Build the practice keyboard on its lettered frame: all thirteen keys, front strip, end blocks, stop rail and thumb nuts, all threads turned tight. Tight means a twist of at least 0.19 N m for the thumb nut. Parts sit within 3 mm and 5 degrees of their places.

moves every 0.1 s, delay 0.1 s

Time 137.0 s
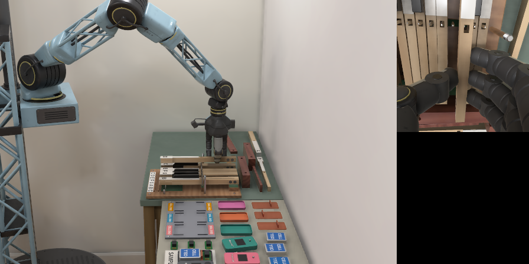C518 R520680720499600507497493600007t500484675i530515678m500514678r470514678e445534676

R500505500500500501500
R500505500
R500504500500500500500
R500504500
R500505500500500499500
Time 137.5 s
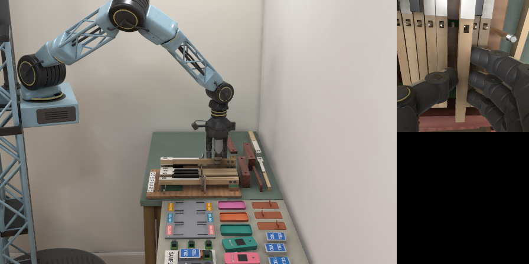C518 R520682720498600507497493600007t500484675i530515678m500514678r470514678e447535676

R499504500500500498500
R498502500500500496500
R498500500500500495500
R498500500500500496500
hold
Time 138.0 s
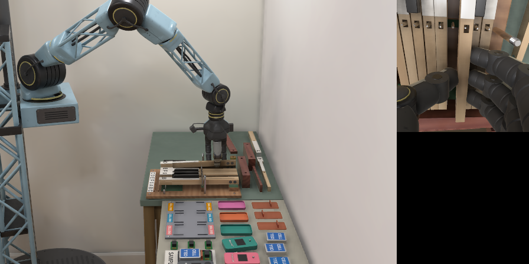C518 R520684720503600507496493600007t500484675i530515678m500514678r470514678e446534677

R500500500500500499500
hold
hold
R499500500t500521490i500488495m500488495r500488495
Rt500507498i500496499m500496499r500496499
Rt500499500i500501500m500501500r500501500
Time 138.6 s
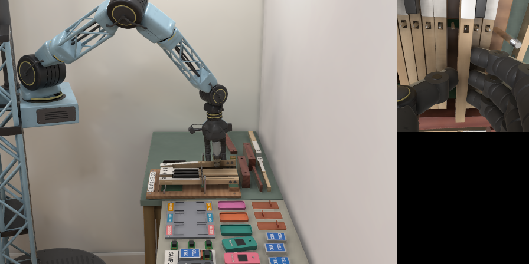C518 R520684720506600507496493600008t500484675i530515678m500515678r470514678e446533677

hold
Rm500501500r500501500
Rt500500499i500501500r500501500
Rt500499500i500502500m500501500r500502500
Rt500499499m500502499
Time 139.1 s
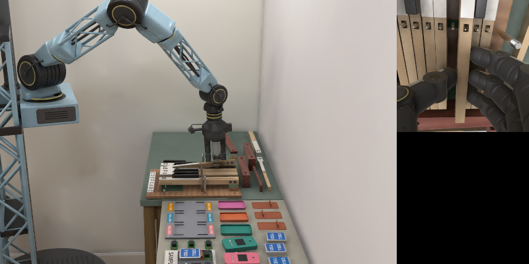C518 R520684720506600507496493600012t500481676i530517678m500517678r470516678e446533677

hold
Rt500499500m500501500r500501500
Rm500501501
Rr500501500
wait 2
R500496500
R500490501i500499500m500499500
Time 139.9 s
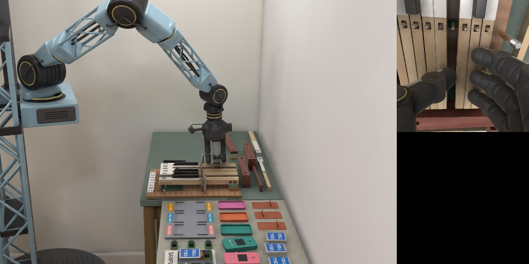C518 R520684720505600507496493600016t500480675i530518678m500519678r470519678e446533677

R499480503i500499500
R498473509500501500500i500499500
R494472523500501501500i500501500
R491478537499502503500i500501500e499485519
R488490545499503504500
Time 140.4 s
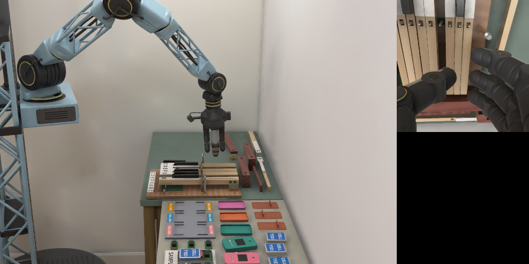C518 R518673727505600507497493600015t500480675i530518678m500518678r470519678e442526680

R488502546499503504500
R490514537499502503500
R494520526r500499500
R497518512500501501500
R499512504
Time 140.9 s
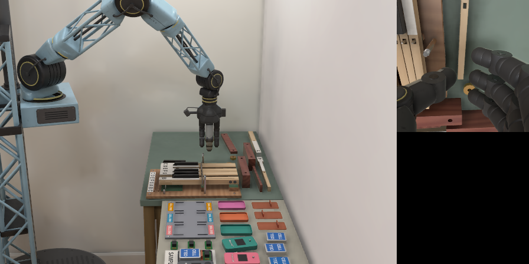C518 R513677745500600505501495600015t500480675i530518678m500518678r470518678e448525693

R499506501
hold
hold
hold
R500503500
R501507500
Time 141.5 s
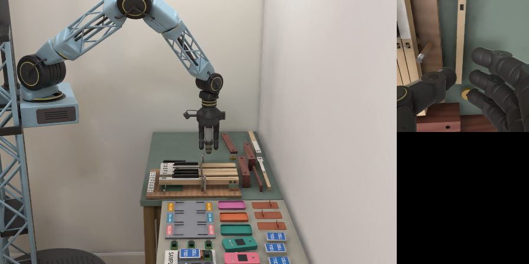C518 R513679746500600505502495600015t500480675i530518678m500518678r470518678e450527694

R501512500
R500515500
R499515500
R500514500
R500513500
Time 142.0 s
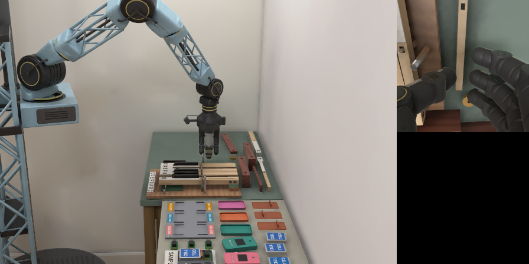C518 R513685745500600505502495600015t500480675i530518678m500518678r470518678e453531695

R500512500e506510499
R500512500
R500512500
R500512501
R500512500
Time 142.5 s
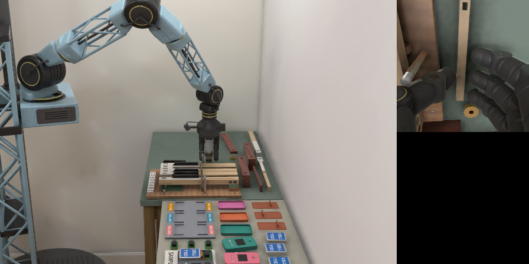C518 R513692745500600505502495600015t500480675i530518678m500518678r470518678e456535695

R500510499
R500508500
R500504501
hold
hold
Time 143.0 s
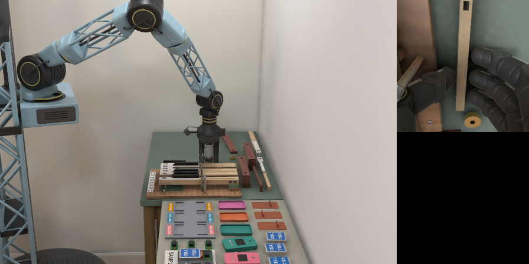C518 R513697745500600505502495600015t500480675i530518678m500518678r470518678e458538696

Rt500503500i500496500m500496500r500496500
Rt500504500i500495500m500495500r500495500
Rt500504500i500495500m500494500r500495500
Rt500501501i500495500m500494500r500495500
Ri500499500m500499500r500499500
Rt500511495i500495497m500494497r500495497
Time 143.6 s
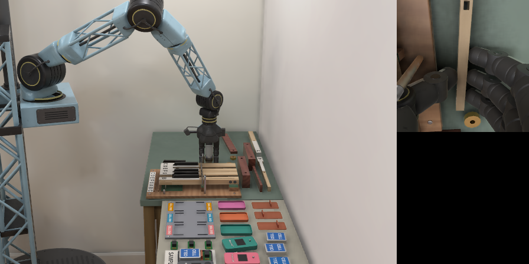C518 R513697745500600505502495600009t500481676i530514679m500514679r470514679e458538696

Rt500523489i500490495m500489495r500490495
Rt500530484i500485493m500484493r500485493
hold
Ri500485494m500484493r500485494
hold
